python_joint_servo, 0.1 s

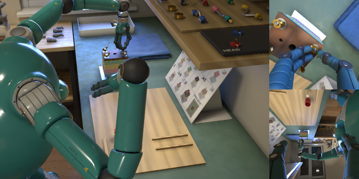R joints 41 66 39 128 131 -102 -105, 302 -243 332, 8 76 -64, -100 10 -1, 126, tips 0 -75 146, 12 74 147, -12 74 147. L joints 116 71 -106 57 -65 80 28, 608 441 141, 0 0 -100, 93 37 0, 8, tips 0 15 143, 12 -12 145, -12 -9 144. Torso joints 418. Base. Camera -23 -1096 877, 35 78 -52, 91 -42 0
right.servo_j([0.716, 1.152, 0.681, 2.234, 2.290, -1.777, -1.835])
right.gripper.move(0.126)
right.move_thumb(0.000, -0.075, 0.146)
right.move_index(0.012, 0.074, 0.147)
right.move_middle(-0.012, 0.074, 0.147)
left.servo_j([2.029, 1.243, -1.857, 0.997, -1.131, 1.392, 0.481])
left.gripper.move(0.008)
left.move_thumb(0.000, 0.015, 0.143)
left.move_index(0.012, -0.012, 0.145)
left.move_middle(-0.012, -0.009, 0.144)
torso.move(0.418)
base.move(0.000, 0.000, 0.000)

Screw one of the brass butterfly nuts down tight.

left.servo_j([2.003, 1.265, -1.798, 1.027, -1.166, 1.399, 0.039])
left.gripper.move(0.000)
left.move_thumb(0.000, 0.012, 0.143)
left.move_index(0.012, -0.006, 0.144)
left.move_middle(-0.012, -0.008, 0.144)
